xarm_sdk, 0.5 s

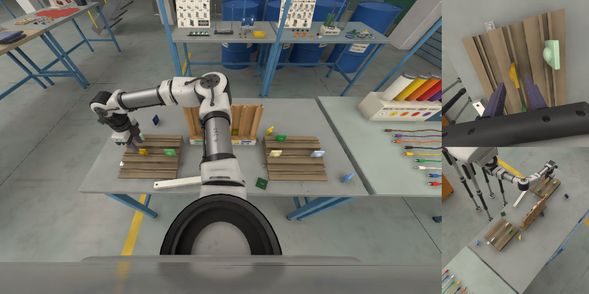R 633 374 112, 0 0 -100, 100 -2 0, 36. Base. Head 0 54. Camera 243 0 644, 58 0 -81, 0 -100 0
arm.set_servo_cartesian([632.8, 373.8, 112.3, 180.0, 0.0, 88.9])
arm.set_gripper_position(278)
base.move(0.0, 0.0, 0.0)
head.move(0.1, 54.5)

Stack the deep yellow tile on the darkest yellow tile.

arm.set_servo_cartesian([632.9, 373.5, 83.1, 180.0, 0.0, 89.4])
arm.set_gripper_position(0)
base.move(-0.1, 0.1, 0.0)
